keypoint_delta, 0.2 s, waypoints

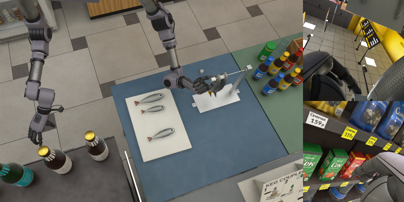R -504 1295 407, -2 98 -21, -43 -20 -88, 96, tips 15 -12 123, 26 105 124, 5 106 125, -16 106 122, -40 102 103. L 326 1073 619, 80 -55 25, -19 16 97, 6, tips 14 -32 124, 22 -61 125, 5 -45 63, -12 -43 56, -28 -40 51. Base. Camera 1340, 3 91 42, 100 -3 0

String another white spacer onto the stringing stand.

R500500500t500500500 L515500505501499496499501507t502489497i499510496m500500500r500500500l500500500 B500500500
